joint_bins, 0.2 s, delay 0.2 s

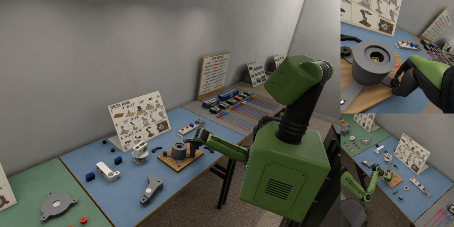R joints -1 34 116 -100 69, 424 -395 42, 0 0 -100, 44 -90 0, 16, tips 12 25 125, 19 67 126, 6 45 70, -10 42 62. Torso joints 700. Base. Camera 156 584 826, 36 -81 -46, -90 -43 6

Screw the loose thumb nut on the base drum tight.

128 128 128 128 128 0 133 134 128 124 122 126 128 128 128 128 128 128 128 128 128 128
